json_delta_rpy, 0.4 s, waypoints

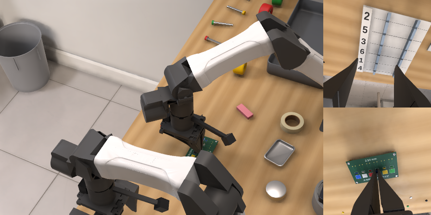R 350 2 811, 1 0 -100, 0 100 0, 4. L 392 297 894, 3 2 -100, -1 100 2, 75. Camera 4 717 1955, 34 -54 -77, -89 -45 -7

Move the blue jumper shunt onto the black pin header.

{"right": {"position": {"x": -0.1, "y": 0.0, "z": -4.3}, "rotation": {"roll": -0.5, "pitch": 0.1, "yaw": 0.2}, "grip": 0.00}}
